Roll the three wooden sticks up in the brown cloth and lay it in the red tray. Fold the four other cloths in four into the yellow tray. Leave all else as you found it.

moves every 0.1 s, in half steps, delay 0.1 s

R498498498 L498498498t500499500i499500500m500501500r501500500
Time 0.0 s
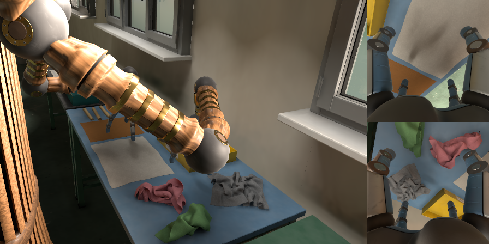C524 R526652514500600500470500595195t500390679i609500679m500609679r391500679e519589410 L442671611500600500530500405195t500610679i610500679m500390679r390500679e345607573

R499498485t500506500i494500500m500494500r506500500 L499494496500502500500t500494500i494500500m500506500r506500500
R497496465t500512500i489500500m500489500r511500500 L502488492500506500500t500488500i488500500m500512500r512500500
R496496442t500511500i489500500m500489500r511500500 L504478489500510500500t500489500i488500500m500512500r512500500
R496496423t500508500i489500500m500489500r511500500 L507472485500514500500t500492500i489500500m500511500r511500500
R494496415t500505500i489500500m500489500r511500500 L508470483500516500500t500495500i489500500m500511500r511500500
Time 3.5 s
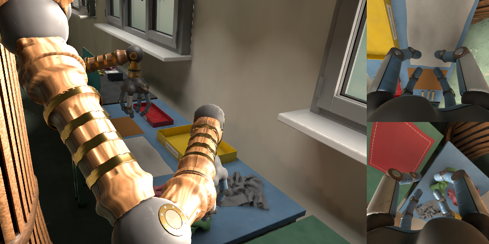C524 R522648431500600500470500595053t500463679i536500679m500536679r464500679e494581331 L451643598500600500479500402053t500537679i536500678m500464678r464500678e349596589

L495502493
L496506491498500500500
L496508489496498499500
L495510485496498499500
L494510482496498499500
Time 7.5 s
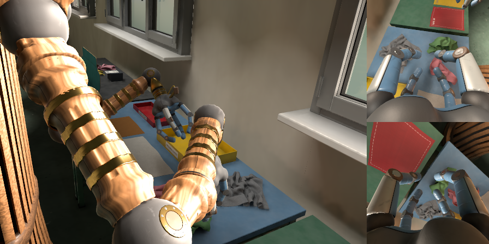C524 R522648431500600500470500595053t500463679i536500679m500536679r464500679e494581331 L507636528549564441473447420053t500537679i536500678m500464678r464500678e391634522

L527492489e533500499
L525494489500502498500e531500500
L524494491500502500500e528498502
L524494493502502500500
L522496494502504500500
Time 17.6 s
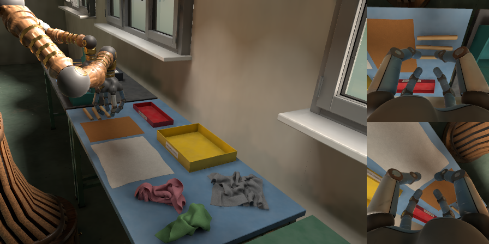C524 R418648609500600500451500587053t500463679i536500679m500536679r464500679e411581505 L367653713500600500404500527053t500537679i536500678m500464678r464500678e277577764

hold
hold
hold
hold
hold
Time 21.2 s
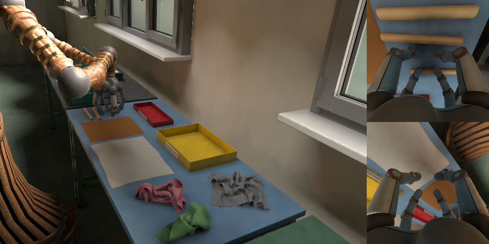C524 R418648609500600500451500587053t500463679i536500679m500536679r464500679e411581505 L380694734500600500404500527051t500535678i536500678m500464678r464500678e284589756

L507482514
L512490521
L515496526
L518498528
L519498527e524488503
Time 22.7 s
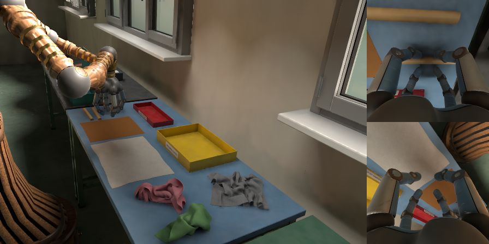C524 R418648609500600500451500587053t500463679i536500679m500536679r464500679e411581505 L387696745501600500404501527051t500535678i536500678m500464678r464500678e290587756

L498500498
L498502498
L498504500
L498504500
hold
L498502498
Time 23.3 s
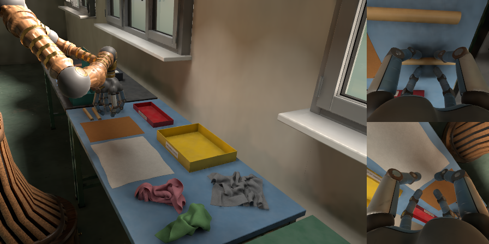C524 R418648609500600500451500587053t500463679i536500679m500536679r464500679e411581505 L387697745501600500404501527051t500535678i536500678m500464678r464500678e290588756

L498504500
L498504500
L498502498502500502500
L498502498
L500504500500500500500
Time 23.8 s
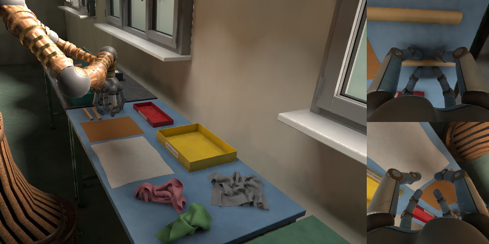C524 R418648609500600500451500587053t500463679i536500679m500536679r464500679e411581505 L387698745500600500404500527051t500535678i536500678m500464678r464500678e291588755

L498504500
L498502500
L498498500
Li500500501m500500501
hold
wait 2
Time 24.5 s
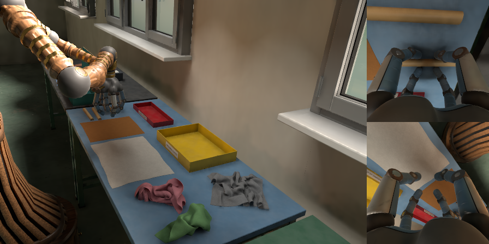C524 R418648609500600500451500587053t500463679i536500679m500536679r464500679e411581505 L387698745500600500404500527051t500535678i536500679m500464679r464500678e291588755

hold
Lt500496501i495500500m500505500r503500501
L498498500t500491501i489500500m500511500r509500501
Lt500489500i489500500m500511500r512500500
Lt500496498i494500498m500506498r506500498
Lt500493497i490500496m500510496r510500496
Lt500492496i487500494m500513494r512500494
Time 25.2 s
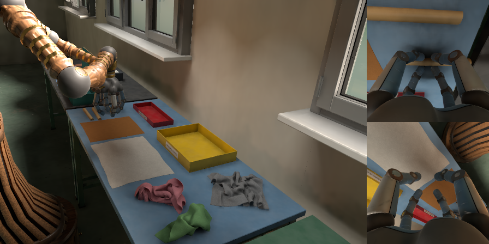C524 R418648609500600500451500587053t500463679i536500679m500536679r464500679e411581505 L387698745500600500404500527031t500526678i526500679m500475678r474500678e291588755

Lt500493498i490499496m500510496r509500496
Lt500498499i494498497m502505497r504501498
Lt500498499i494498497m502506497r505502498
Lt500497498i493498496m502507496r506502497
Lt500496498i492498496m502508496r507502496
hold
hold
hold
Lr507502497
L498500502
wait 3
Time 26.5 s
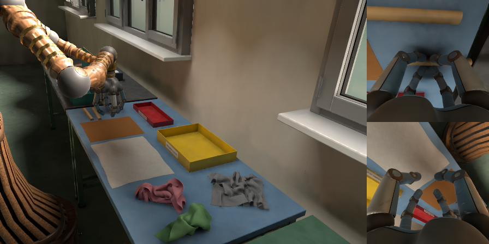C524 R418648609500600500451500587053t500463679i536500679m500536679r464500679e411581505 L387698745500600500404500527022t500521676i521502677m498479677r478498677e291588755

L499480496
L500462492
L502454482
L504456470
L509464457
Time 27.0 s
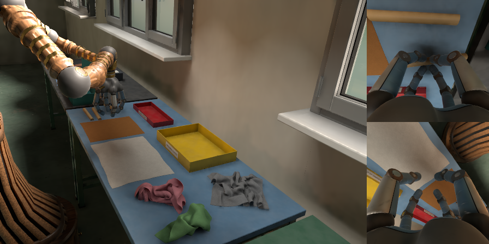C524 R418648609500600500451500587053t500463679i536500679m500536679r464500679e411581505 L387692743500600500404500527019t500520676i521503677m497480676r481499675e289586756

L514474444e525498497
L518482434e532502493
L517486432e534506487
L510492455
hold
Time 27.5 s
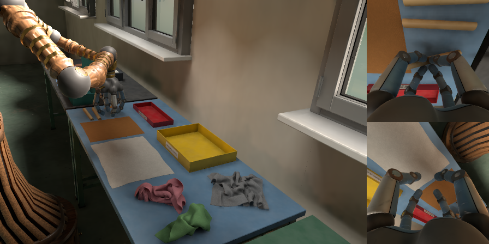C524 R418648609500600500451500587053t500463679i536500679m500536679r464500679e411581505 L392685726500600500404500527017t500518675i520504677m496481676r485500674e295586755

hold
hold
L498498500
hold
L498502498
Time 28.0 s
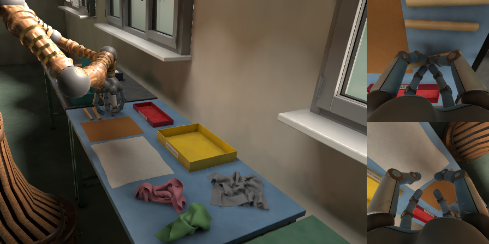C524 R418648609500600500451500587053t500463679i536500679m500536679r464500679e411581505 L392685726500600500404500527017t500518675i520504677m496481676r485500674e296587755

L498508498
L498512498
L499518496
L501522496
L501524496
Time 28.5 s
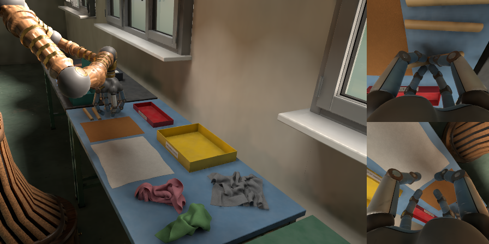C524 R418648609500600500451500587053t500463679i536500679m500536679r464500679e411581505 L392688725500600500404500527017t500518675i520504677m496481676r485500674e296588754

L498522498
L498518498
L498514498t500499500i497499499r501500500
L498512498t500506504i509500505m500490505r491500505
L500506498t500505503i506500504m500494504r494500504
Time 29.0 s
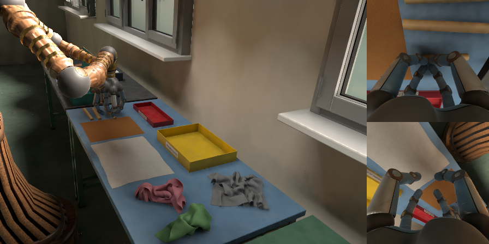C524 R418648609500600500451500587053t500463679i536500679m500536679r464500679e411581505 L393694725500600500404500527011t500518675i514500674m500486673r485500674e297591751

Lt500505503i509500504m500492504r493500504
L498498500i504500502m500496502
hold
hold
Lt500505500i506500500m500494500r494500500
Lt500511500i511500500m500489500r489500500
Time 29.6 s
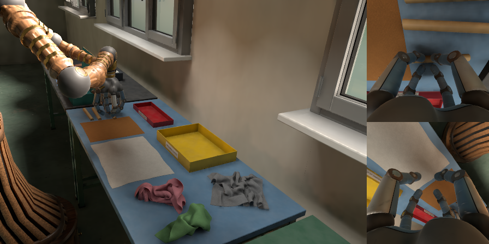C524 R418648609500600500451500587053t500463679i536500679m500536679r464500679e411581505 L393695725500600500404500527027t500524679i523500679m500477679r477500678e297591751

Lt500515500i515500500m500485500r484500500
Li512500500
hold
hold
hold
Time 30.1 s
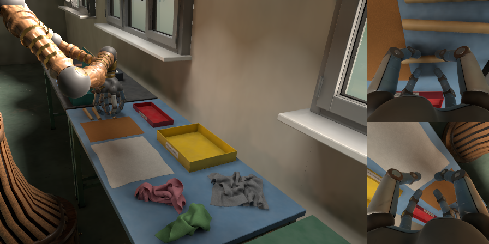C524 R418648609500600500451500587053t500463679i536500679m500536679r464500679e411581505 L393695725500600500404500527058t500539679i539500679m500461678r461500678e297591751

hold
L495500505t500496500i496500500m500504500r504500500
L490500510500498500500t500497499i496500499m500504499r503500499
L487500514t500499500i499500500m500501500r501500500
L486500516498496500500t500499500i499500500m500501500r501500500
L489502514t500496499i495500499m500505499r505500499
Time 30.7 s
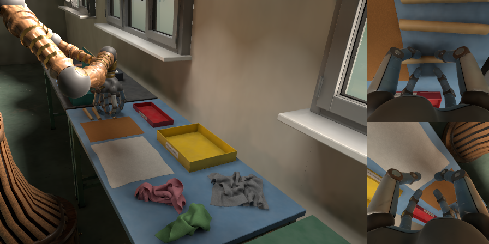C524 R418648609500600500451500587053t500463679i536500679m500536679r464500679e411581505 L391695726500600500404500526053t500537678i537500678m500464678r463500678e296591751

L492504509500496500500t500501500i500500501m500499500r499500500
L495506505t500498499i496500499m500504499r504500499
L497508503t500501501i501500501m500498501r499500501e506496501
L497508503t500498500i497500499m500503500r503500500
L498506502t500496499i493500498m500507498r506500498
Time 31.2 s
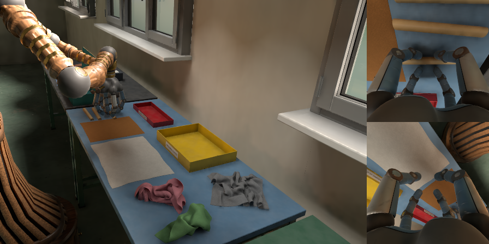C524 R418648609500600500451500587053t500463679i536500679m500536679r464500679e411581505 L390697729500600500403500524049t500535678i534500678m500466678r465500678e294591752

Lt500501501i502500501m500499501r499500501
Lt500502501i504500501
hold
L498500500
Lm500499500
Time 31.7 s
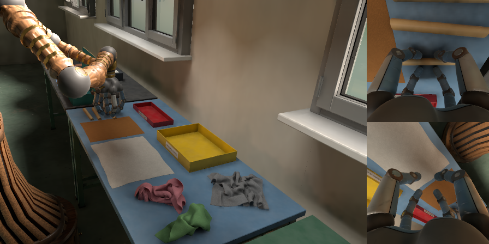C524 R418648609500600500451500587053t500463679i536500679m500536679r464500679e411581505 L390698729500600500403500524050t500536679i535500679m500465679r465500679e294591752

hold
L498500500
hold
L498502500
hold
hold
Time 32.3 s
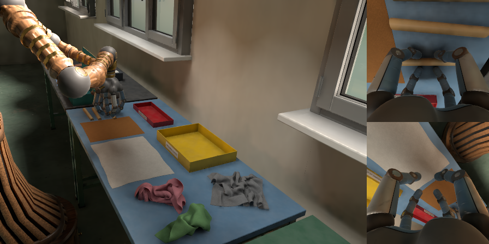C524 R418648609500600500451500587053t500463679i536500679m500536679r464500679e411581505 L390698729500600500403500524051t500536679i536500679m500465679r464500679e294592751

hold
L498502500
hold
hold
Lm500499500
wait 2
Lt500494500i495500500m500506500r505500500
Lt500489500i489500500m500511500r511500500
L497504497t500494500i494500500m500505500r505500500
Lt500496499i494500498m500506498r506500498
Lt500494497i490500496m500510496r510500496
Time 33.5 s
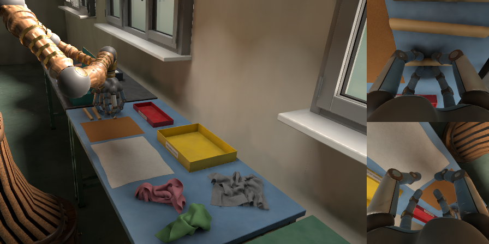C524 R418648609500600500451500587053t500463679i536500679m500536679r464500679e411581505 L390698729500600500403500524035t500527679i528500679m500472679r472500679e294592751

L498502500
Lm500507497
L498502500i496498498m502504498r504502498
hold
L498504500t500497499i498498499m502502499r502502499
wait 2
Lm503502499r503503499
L498502500
hold
L498504500
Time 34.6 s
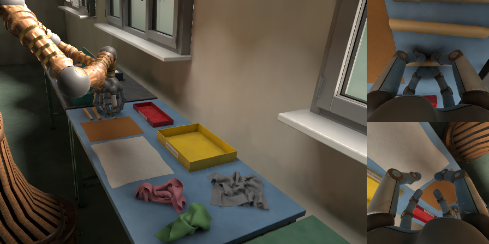C524 R418648609500600500451500587053t500463679i536500679m500536679r464500679e411581505 L390699729500600500403500524028t500524678i523501677m499477677r477499677e294592751

Li498497499r503504499
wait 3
L498488500
L498476498500500498500
L502472492t500497499i497498499m500504499r503504499
L503474484i495500498m501505498r505500498
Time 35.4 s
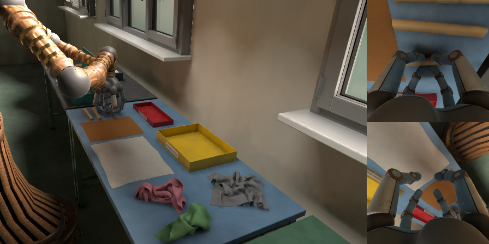C524 R418648609500600500451500587053t500463679i536500679m500536679r464500679e411581505 L390696729500600500403500524027t500524677i524500677m499477677r477500677e294591752

L506478471
L511484459
L515490450500502500500
L516492444e534504487
L512494455
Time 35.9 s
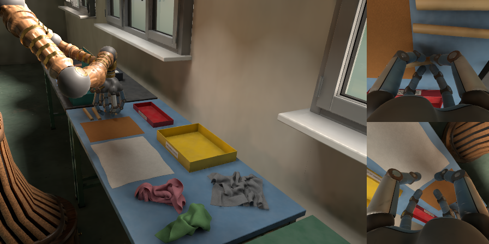C524 R418648609500600500451500587053t500463679i536500679m500536679r464500679e411581505 L393691718500600500403500524023t500521676i523502677m498478676r481500675e297592751

L505498478
hold
hold
L498502500
L498506498
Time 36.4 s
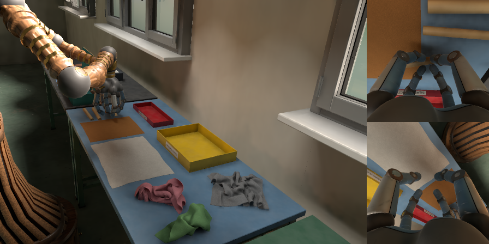C524 R418648609500600500451500587053t500463679i536500679m500536679r464500679e411581505 L395691714500600500403500524022t500521676i522502676m498478676r482500675e300592749

L498512498
L498514498
L498512498
L498510498t500499500i496498499m501504499r501500500
L498508500m500502500
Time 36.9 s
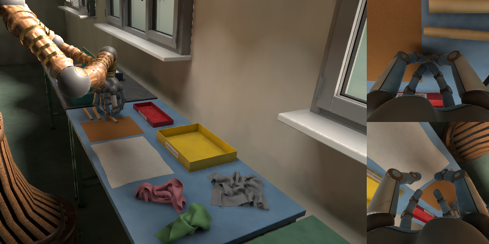C524 R418648609500600500451500587053t500463679i536500679m500536679r464500679e411581505 L395695714500600500403500525020t500521676i519500675m500481675r482500675e301593748

L498506500t500503503i505500504m500494504r494500504
Lt500502501i504500502m500496502r496500502
Lt500498499i498500499m500502499r502500499
Lt500501500i502500501m500498501r498500501
Lm500497502
L498494502t500506502i507500502m500492502r492500502
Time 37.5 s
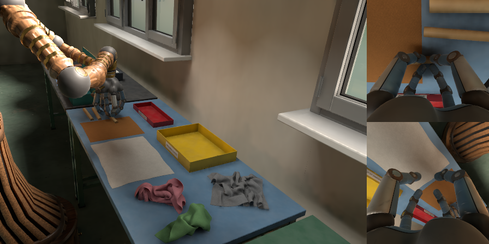C524 R418648609500600500451500587053t500463679i536500679m500536679r464500679e411581505 L395696713500600500403500525021t500521677i520500677m500480676r480500677e301594747

L500480502500494500500t500510501i511500501m500489501r489500501
L500464500500488502500t500515501i515500501m500485501r485500501
L498466500500482502500t500512500i513500500m500487500r487500500
L498476500500474500500i508500500m500492500
L498482500500470500500
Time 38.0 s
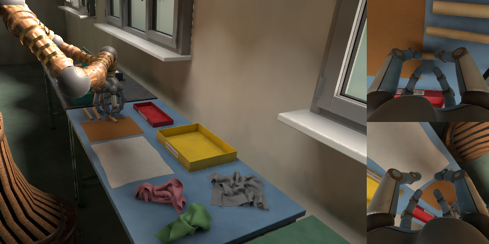C524 R418648609500600500451500587053t500463679i536500679m500536679r464500679e411581505 L395690714500600500401500516053t500537679i536500679m500464679r464500679e300594748

L498484500500470500500t500501500e499506496
L498488500500472500500
L498490500500472500500
L498490500500470500500
L498490502502470500500
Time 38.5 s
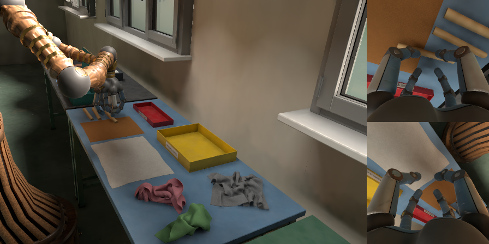C524 R418648609500600500451500587053t500463679i536500679m500536679r464500679e411581505 L395686714500600500401500487059t500540679i539500679m500461679r460500678e298596746

L498494500502472500500
L498496498500472500500
L498496502500474500500
L496496499500478500500
L496498499500484500500e501502496
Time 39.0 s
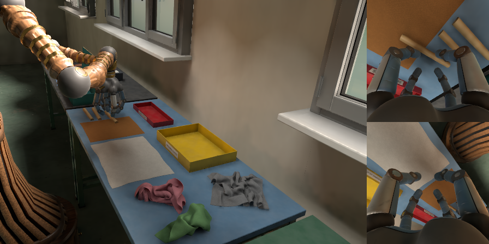C524 R418648609500600500451500587053t500463679i536500679m500536679r464500679e411581505 L395685714499600500408499460059t500540679i539500679m500461679r460500678e296601743

L498498502500490498500
hold
L498500500500498500500
hold
L498498500
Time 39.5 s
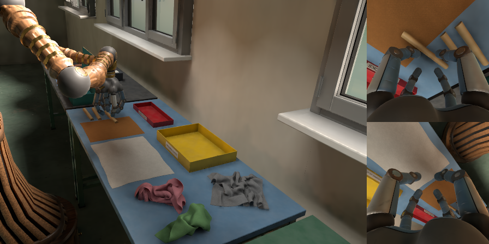C524 R418648609500600500451500587053t500463679i536500679m500536679r464500679e411581505 L395684714500600500412500452059t500540679i539500679m500461679r460500678e295601742

hold
hold
Lt500504501i506500502m500496501r494500502
Lt500520505i522500505m500480505r476500506
Lt500541506i571500499m500457506r429500500
Lt500558500i583500488m500446501r418500488
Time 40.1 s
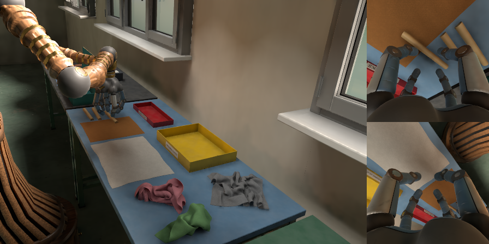C524 R418648609500600500451500587053t500463679i536500679m500536679r464500679e411581505 L395684714500600500412500452084t500553683i554500683m500449682r445500683e295601742

Lt500548495i569500480m500450495r433500480
hold
Lt500511497i517500489r484500490
Li512500491r487500491
Lt500501499i509500493r490500492
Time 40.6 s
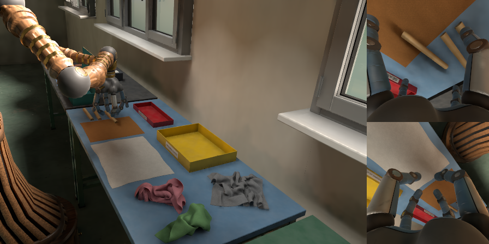C524 R418648609500600500451500587053t500463679i536500679m500536679r464500679e411581505 L395684714500600500412500452195t500610679i637500664m500391679r363500665e295601742

Li507500495r493500494
L498500500t500493500m500505500
Lt500488500m500511500
L498502500t500488500m500511500
L498504500500498500500t500491499m500510499
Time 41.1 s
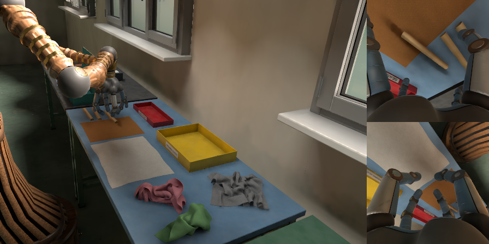C524 R418648609500600500451500587053t500463679i536500679m500536679r464500679e411581505 L395685714500600500412500452181t500600679i646500658m500399680r355500658e295602742

L496504499t500494500m500510499
L496502499t500495500m500510499
L498502500500498500500t500494500m500512500
L498504500t500493500m500513500
L498504500t500493500m500513500
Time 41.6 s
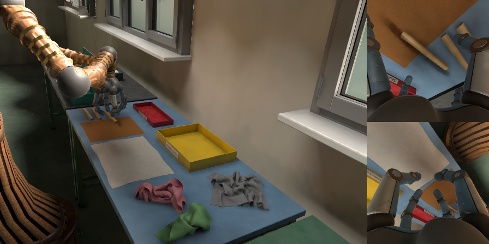C524 R418648609500600500451500587053t500463679i536500679m500536679r464500679e411581505 L395686714499600500413499450153t500589679i646500658m500416679r355500658e295602741

L498504500500498498500t500492500m500512500
L498504500t500492500m500512500
L496504501500498500500t500492500m500512500
L498502502t500492500m500512500
L498502500t500492500m500512500
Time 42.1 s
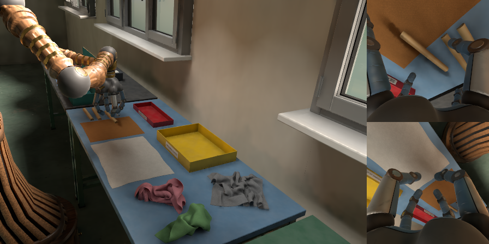C524 R418648609500600500451500587053t500463679i536500679m500536679r464500679e411581505 L395687714500600500414500449122t500577679i646500658m500435679r355500658e295603740

L498504500500498500500t500491500m500512500
L498504500t500488500m500512500
L498504500500498498500t500488500m500512500
Lt500488500m500512500
L496502499500498500500t500488500m500512500
